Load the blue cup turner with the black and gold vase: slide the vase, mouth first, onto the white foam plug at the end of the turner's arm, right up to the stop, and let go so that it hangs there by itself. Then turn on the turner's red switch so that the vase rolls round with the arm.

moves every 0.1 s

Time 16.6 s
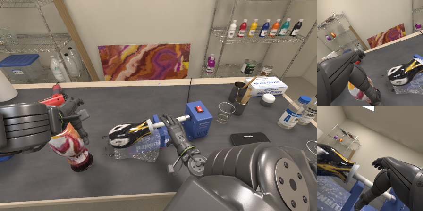C542 R507621350458562566481423561080t513480599i518595601m504596602r490596599l476589585e597590286 L447586328521594527538518409081t511531589i518390590m503389591r489389587l474395570e409514236

R533486518488498497500t500504502i500489506m499488505r500488505l500491505e519466484 L527552531510513494500e484575531
R520484515488500495500t500505502i500487503m499488502r500489502l500493504e509485483 L526550529509512494500e489577527
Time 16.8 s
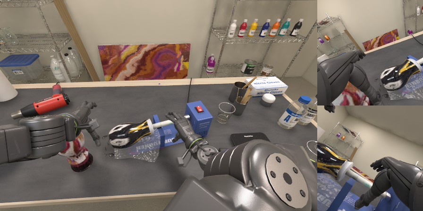C542 R512619353459568560478428566080t513483600i518588605m503588605r490588602l476583588e601582284 L452595333526592530531521407081t511531589i518390590m503389591r489389587l474395570e407525242

R507484511490502492500t500508504i500488502m500489501r500489500l500495502e503493498 L523545526508509495500e493575523
R496489508492503492500t500509504i500489500m500488500r500488500e498498513 L520539522506507496500e501564517
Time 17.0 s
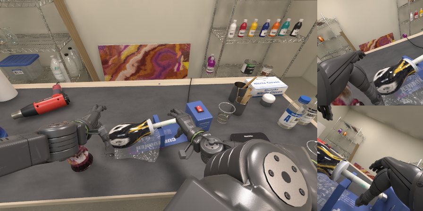C542 R514617355462574556476434571080t513487602i518579606m503581605r490581602l476580590e602580282 L457602338531590532527524407081t511531589i518390590m503389591r489389587l474395570e406538246

R491498507495503493500t500511503i500490500m500488500r500488500l501495502e494506519 L515531517504504498500
R491503506497503495500t500511502i500490500m500488500r500488500l500490502e492511516 L510522511
